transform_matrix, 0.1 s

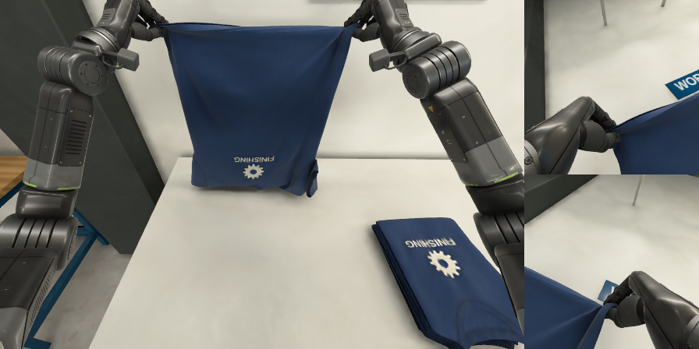R 664 -202 597, 87 38 -33, 34 3 94, 0, tips 16 38 125, 21 50 126, 5 49 125, -12 47 122, -28 49 109. L 664 226 597, 86 -39 -33, -35 3 -94, 0, tips 16 -38 125, 20 -51 126, 4 -48 126, -13 -47 121, -28 -48 110. Base. Head 0 43. Camera 77 0 686, 73 0 -69, 0 -100 0
right matrix: -0.364 0.345 0.865 0.664 0.926 0.034 0.376 -0.202 0.100 0.938 -0.332 0.597; gripper: 0.000; thumb: 0.016 0.038 0.125; index: 0.021 0.050 0.126; middle: 0.005 0.049 0.125; ring: -0.012 0.047 0.122; little: -0.028 0.049 0.109
left matrix: -0.372 -0.347 0.861 0.664 -0.922 0.031 -0.385 0.226 0.107 -0.937 -0.332 0.597; gripper: 0.000; thumb: 0.016 -0.038 0.125; index: 0.020 -0.051 0.126; middle: 0.004 -0.048 0.126; ring: -0.013 -0.047 0.121; little: -0.028 -0.048 0.110
base: 0.000 0.000 0.000
head: -0.001 0.753

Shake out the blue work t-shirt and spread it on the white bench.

right matrix: -0.361 0.370 0.856 0.636 0.926 0.034 0.376 -0.201 0.110 0.928 -0.355 0.575; thumb: 0.019 0.070 0.110; index: 0.019 0.031 0.117; middle: 0.005 0.041 0.121
left matrix: -0.369 -0.372 0.852 0.636 -0.923 0.039 -0.382 0.226 0.109 -0.927 -0.358 0.575; thumb: 0.019 -0.071 0.109; index: 0.019 -0.031 0.117; middle: 0.005 -0.040 0.121
